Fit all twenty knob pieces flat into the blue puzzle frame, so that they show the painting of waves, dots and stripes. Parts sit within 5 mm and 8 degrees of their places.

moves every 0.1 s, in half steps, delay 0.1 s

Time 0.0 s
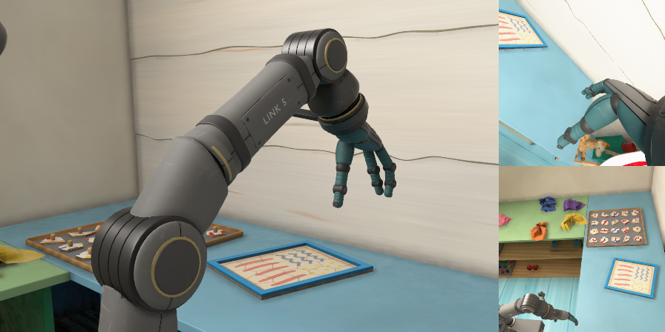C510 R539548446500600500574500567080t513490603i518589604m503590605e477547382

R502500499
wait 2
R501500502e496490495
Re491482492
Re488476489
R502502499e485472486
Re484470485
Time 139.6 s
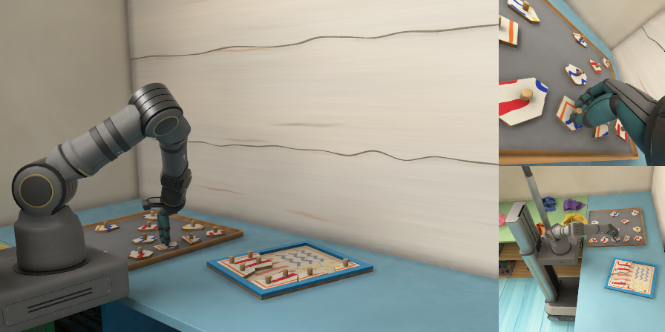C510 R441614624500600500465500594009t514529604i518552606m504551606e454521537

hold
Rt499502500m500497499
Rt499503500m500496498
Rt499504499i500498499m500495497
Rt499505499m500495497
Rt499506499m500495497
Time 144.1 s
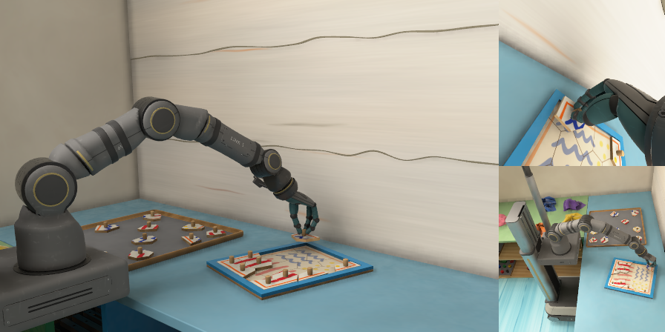C510 R532606613500600504593498536004t513531605i518548605m503548605e450528559

hold
hold
R500510500
R502520499500500503500
R502526499
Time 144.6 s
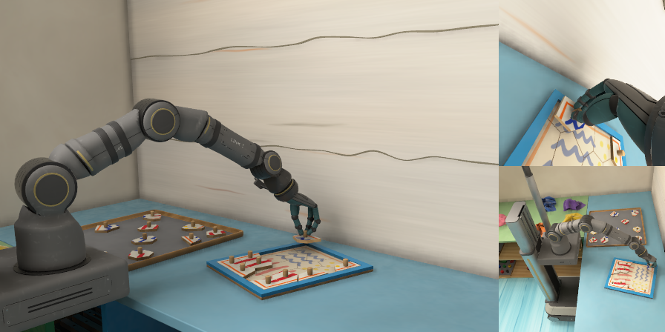C510 R533608613500600504593498536004t513531605i518548605m503548605e450528560

R502524499
R500522500
R500518500
R501512502
R501508504
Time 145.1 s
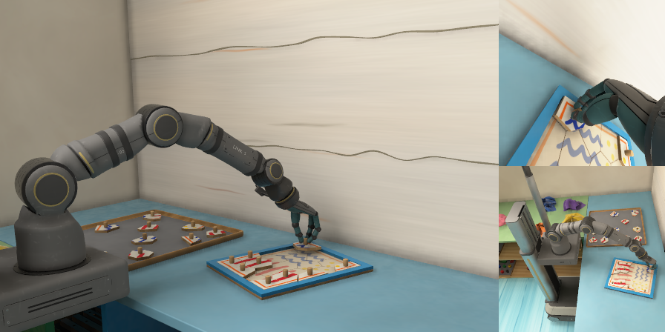C510 R533612613500600504593499536004t513531605i518548605m503548605e451531560

R501504504
R501504504
R501504502
R500506500
hold
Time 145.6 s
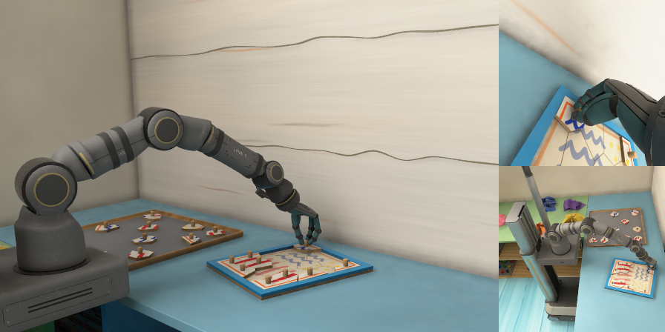C510 R533614614500600504593499536004t513531605i518548605m503548605e451533561

hold
R500502500
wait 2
Rt498493500i500507500m500507500
Rt498489499i499507500m500507499
Rm500507499
Rt498487499i500507500m500508499
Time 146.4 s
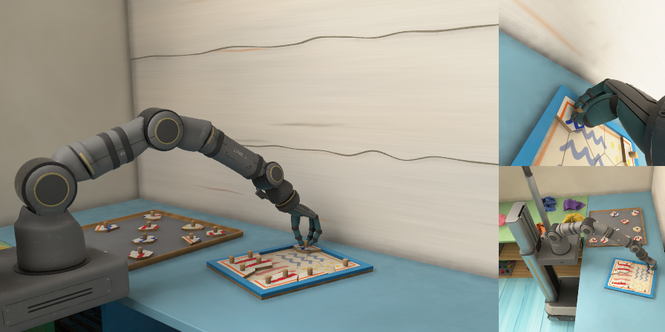C510 R533614614499600504593499536016t511525604i518553605m503553604e451533561

Rt498494500i500506500m500507501
Rt499498500m500504501
Ri500502500
Rt500502500m501500501
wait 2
R500484500t503502500i500498500
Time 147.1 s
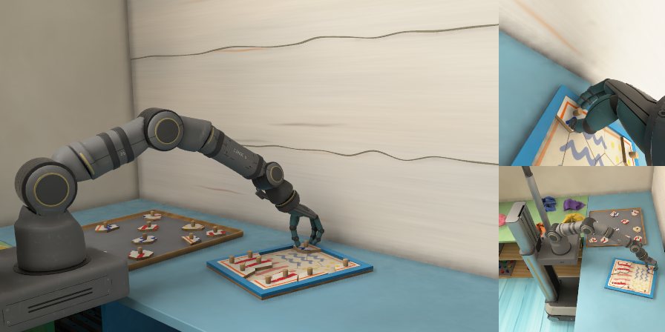C510 R533614614500600504593499536029t510519604i517560605m504560605e451533561

R500468500t503506499i500495499m500498499e499482487
R497456500500498500500t503501500i500498500m500499500
R490456501500496500500i500501500
R465468509500484500500
R438480520500468500500
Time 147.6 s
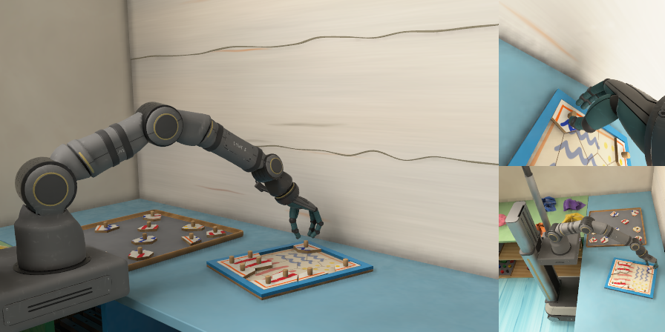C510 R532608614500600504593499537025t513521604i517558605m504559605e450528558

R400492532500450500500
R373496540497436500500
R351498546497428500500
R344498549497424500500
R341498549499422498500
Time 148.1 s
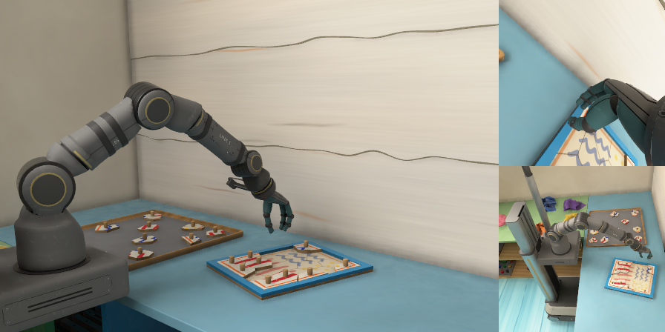C510 R509606622499600502571499571026t513520604i517559605m504559605e447517551

R342498548500422500500
R342498548500422500500
R345500548498424501500
R354502546499426498500
R367504542500434500500
